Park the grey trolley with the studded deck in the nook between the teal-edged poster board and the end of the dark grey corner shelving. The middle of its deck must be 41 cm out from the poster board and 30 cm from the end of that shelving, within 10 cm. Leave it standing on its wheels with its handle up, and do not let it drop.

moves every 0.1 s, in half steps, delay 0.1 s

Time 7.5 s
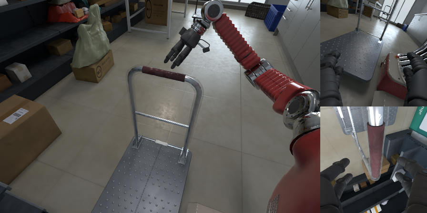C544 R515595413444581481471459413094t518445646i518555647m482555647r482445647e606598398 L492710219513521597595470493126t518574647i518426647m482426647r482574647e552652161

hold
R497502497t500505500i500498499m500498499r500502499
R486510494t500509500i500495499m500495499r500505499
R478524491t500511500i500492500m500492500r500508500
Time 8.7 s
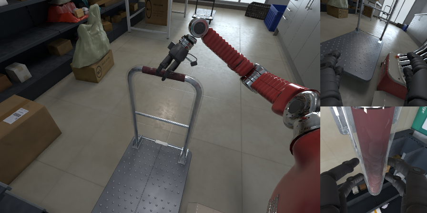C544 R504609409444581481471459413046t518466647i518528647m482529647r482472647e603603397 L492710219513521597595470493126t518574647i518426647m482426647r482574647e552652161

Rt500511500i500494500m500501500r500499500
Rt500511500i500501499r500499499
Rt500501499i500495498m500493498r500506498
Rt500508497i500479493m500477493r500522494
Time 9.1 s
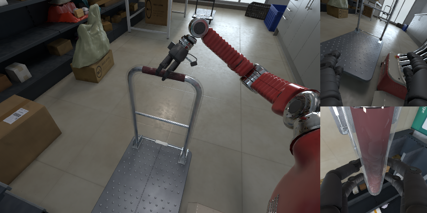C544 R504609409444581481471459413031t518478647i518525647m482529647r482473647e603603397 L492711219513521597595470493126t518574647i518426647m482426647r482574647e552652161

Rt500518492i500464485m500463485r500534486
Rt500525489i500459479m500457479r500542479
Rr500543479
Ri500463480m500459480
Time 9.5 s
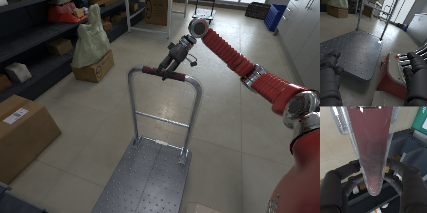C544 R504609409444581481471459413026t519479646i518520646m482525646r482474646e603603397 L492710219513521597595470493126t518574647i518426647m482426647r482574647e552652161

Rr500542479
Rt500523489
R503492500
hold
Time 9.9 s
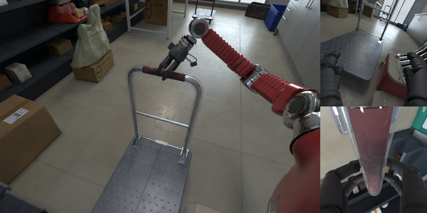C544 R504609409444581481471459413025t519479645i518520646m482525646r482474646e603603397 L492710219513521597595470493126t518574647i518426647m482426647r482574647e552652161

hold
R503492509500498500500
R501492518500496500500
R497492538500496500500
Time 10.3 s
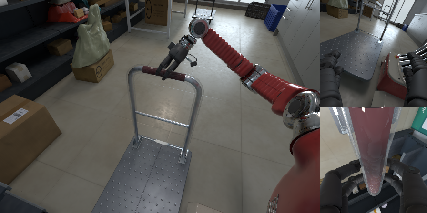C544 R504609410444580480472459413026t519479645i518521646m482525646r482474646e603603397 L492710219513521597595470493126t518574647i518426647m482426647r482574647e552652161

R492492556500494500500
R493492578501492499500
R494492593501492499500
R500492603501494499500
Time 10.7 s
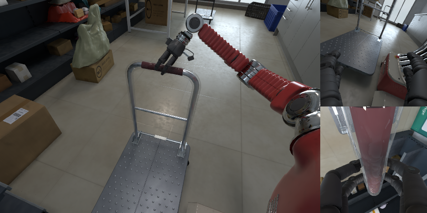C544 R502609422445580477476459412026t519479645i518521646m482526646r482474646e599599399 L492710219513521597595470493126t518574647i518426647m482426647r482574647e552652161

R509492604500496500500
R526492599
R542492592501502499500
R559490581503508497500
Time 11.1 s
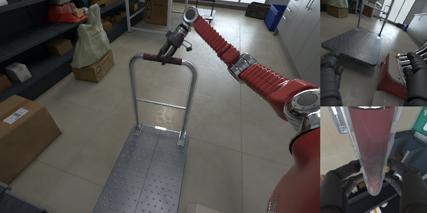C544 R504609444445580476479458412025t519479645i518521646m482525646r482474646e588593401 L492711220513521597595470493126t518574647i518426647m482426647r482574647e552652161

R574492571500512497500
R582492547500514497500
R584492529501514499500e573484503
R572492510501514499500e579488500
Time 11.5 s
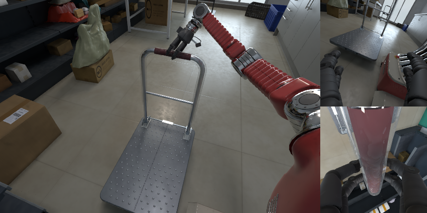C544 R518609457443580481471459414025t519479645i518520646m482525646r482474646e590588402 L492711220513521597595470493126t518574647i518426647m482426647r482574647e552652161

R554492496500510497500e565494494
R535492481499506499500e543510493
R528492477499506499500e533520491
R533492480499506499500e526528490
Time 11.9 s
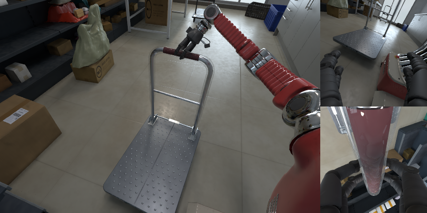C544 R528609457442580487463460416025t519478645i518519646m482525646r482473646e604588401 L492711219513521597595470493126t518574647i518426647m482426647r482574647e552652161

R536492480499508499500e524528491
R532492467497508500500e523542484
R532492443499510499500
R530492423497512497500i500465481m500461481
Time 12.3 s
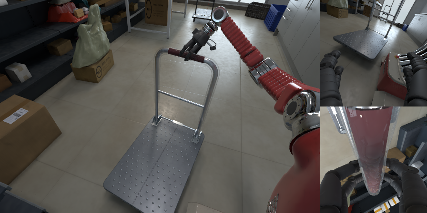C544 R535609452441580491458460419025t519478645i518519646m482524646r482473646e610596398 L492710220513521597595470493126t518574647i518426647m482426647r482574647e552652161

R515492410499512499500e537554469
R497492402497510500500e538540470
R478492397497506500500e535518479
R467492400e525510485
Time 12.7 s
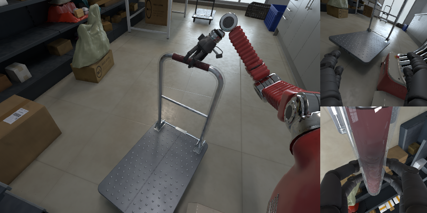C544 R537609434441580497450460424025t519478645i518519646m482524646r482473646e618610390 L492710220513521597595470493126t518574647i518426647m482426647r482574647e552652161

R460492404499502499500
R454492406
R450492410497500500500
R447492413
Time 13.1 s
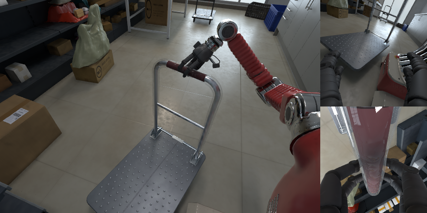C544 R528609414441581499447460425025t519478645i518519646m482524646r482473646e621613388 L492710220513521597595471493126t518574647i518426647m482426647r482574647e552652161

R445492417
R444492416
R442492417
R441492419i501465481m501461481r501544479e469460529
